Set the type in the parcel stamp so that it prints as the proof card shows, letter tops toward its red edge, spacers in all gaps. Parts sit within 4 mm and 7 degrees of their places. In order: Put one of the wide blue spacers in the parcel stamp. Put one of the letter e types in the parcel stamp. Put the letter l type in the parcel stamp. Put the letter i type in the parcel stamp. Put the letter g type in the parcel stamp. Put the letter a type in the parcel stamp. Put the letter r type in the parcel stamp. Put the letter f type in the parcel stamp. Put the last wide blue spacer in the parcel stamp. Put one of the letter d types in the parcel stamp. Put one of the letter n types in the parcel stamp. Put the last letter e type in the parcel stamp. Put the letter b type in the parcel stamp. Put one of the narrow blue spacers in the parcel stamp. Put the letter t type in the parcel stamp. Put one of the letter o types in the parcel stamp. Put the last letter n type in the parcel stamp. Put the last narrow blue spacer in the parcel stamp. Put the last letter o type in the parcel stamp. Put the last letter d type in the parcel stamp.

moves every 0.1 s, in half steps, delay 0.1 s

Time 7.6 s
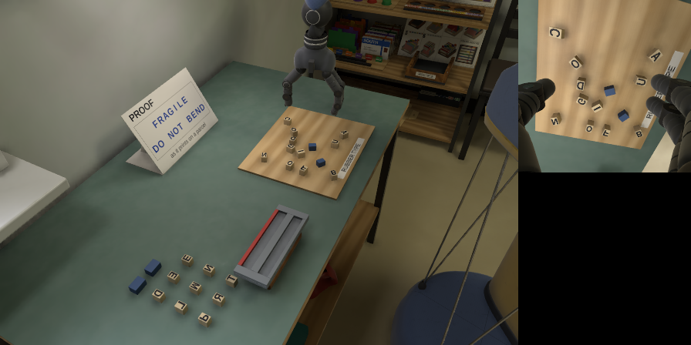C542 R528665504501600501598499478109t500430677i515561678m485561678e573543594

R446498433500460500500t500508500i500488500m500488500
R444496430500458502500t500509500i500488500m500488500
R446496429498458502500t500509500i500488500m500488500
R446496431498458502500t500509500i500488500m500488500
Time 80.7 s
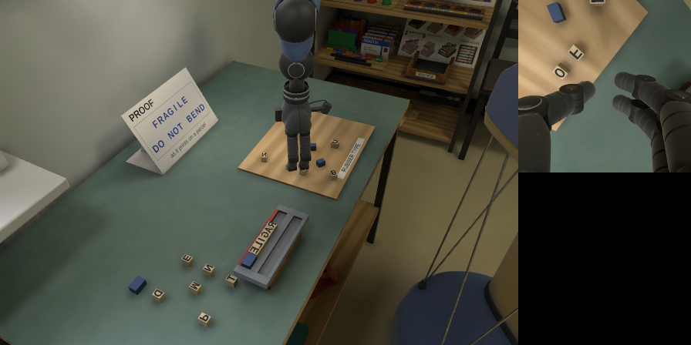C542 R516675457500600497503497400021t500477677i515521678m485521678e533559560

R514512541500590500500e530490536
R515514539498578500500e532490537
R514516535498560500500e530508534
R512520533500546500500e526518534
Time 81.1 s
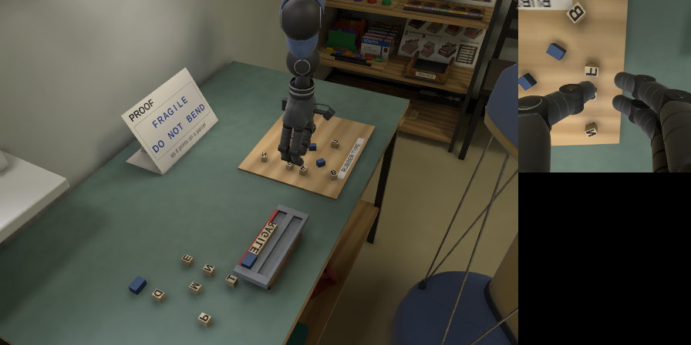C542 R519678467498600497440496420021t500477677i515521678m485521678e541559570

R510522522500524500500
R506520513500508500500
R503514505
R502506498
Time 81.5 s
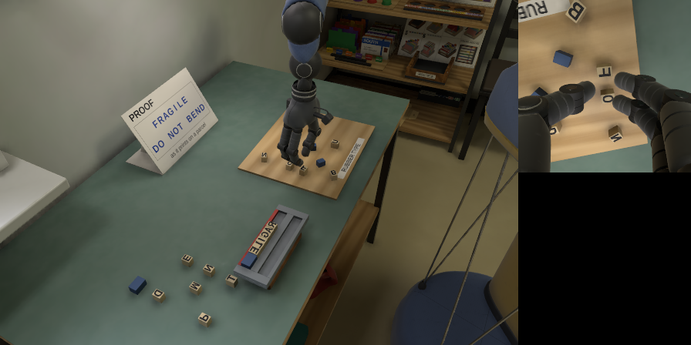C542 R520683470498600497431497427021t500477677i515521678m485521678e543562572

R502502498
hold
hold
hold
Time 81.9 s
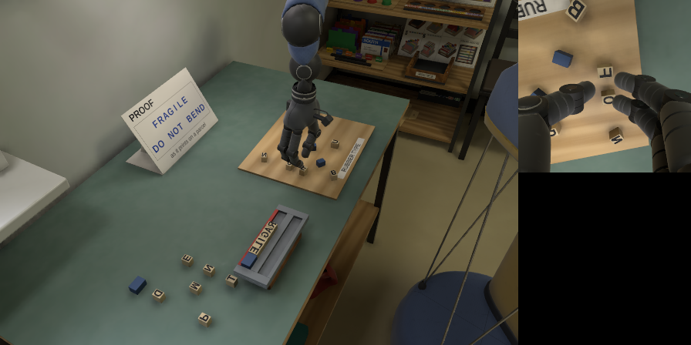C542 R520684471498600497432497427021t500477677i515521678m485521678e543563572

R507510493t500499500i500502500m500502500
R510522490500498500500
R508526491t500499500
R503522496
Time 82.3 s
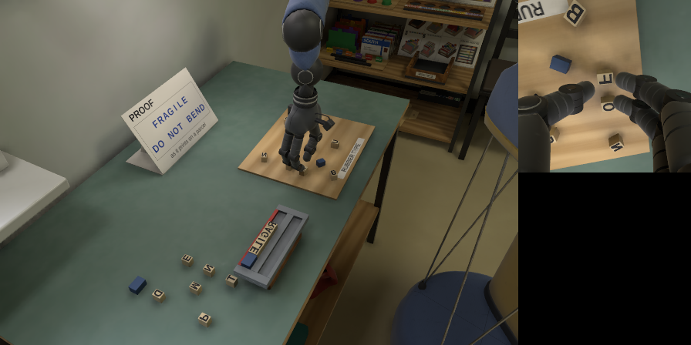C542 R521687469498600497432497426023t500476677i515522678m485522678e542565571

R502516500
R502512500
hold
hold
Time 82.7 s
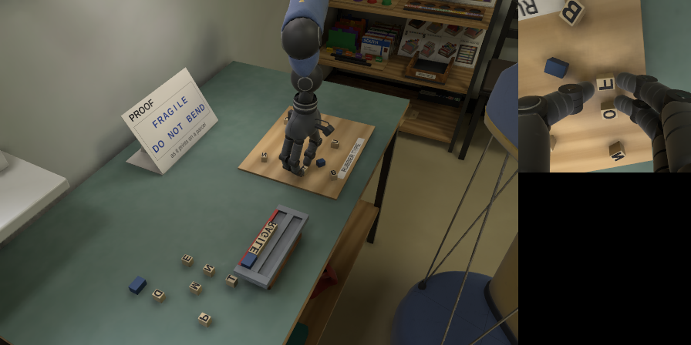C542 R521691469498600497432497426024t500476677i515523678m485523678e542567571

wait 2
Rt500504500i500496500m500497500
Rt500505500i500495500m500496500
Rt500505500i500495500m500496500
Rt500501500i500499500m500496500
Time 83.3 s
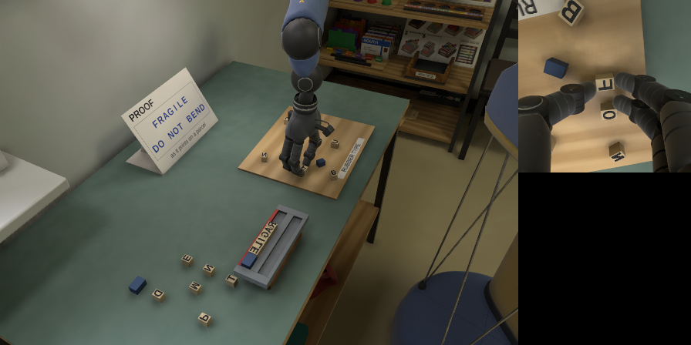C542 R521691469498600497432496426019t500479677i515520678m485521678e542567571

Rm500496501
Rt500503499i500497499m500499500
Rt500508497i500493498m500497498
Rt500512496i500490497m500495497
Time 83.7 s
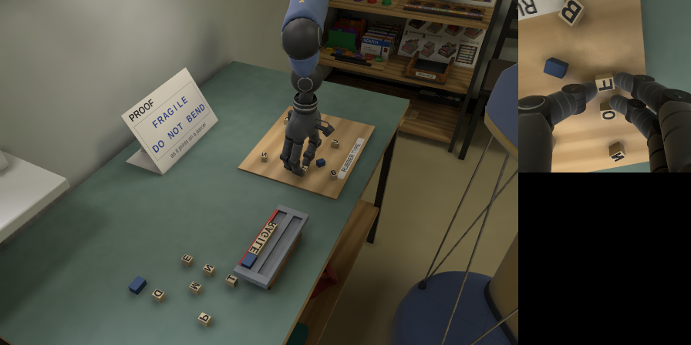C542 R521691469498600497432496426016t500480677i515520679m485517678e542567571

R502496498t500512495i500489496m500495497
R502490498t500510496i500488496m500496499
R502482498i500487496
R502472498e504484501
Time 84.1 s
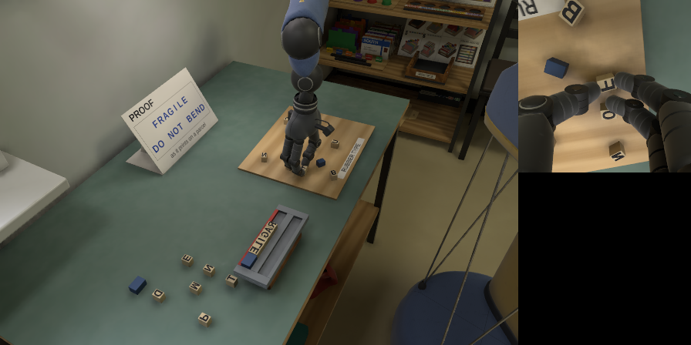C542 R521690469498600497432496426010t500484676i515520679m485512675e542567571

R502464498502496500500i500486495
R502466498502484500500
R503474496502468500500
R500474492502450498500
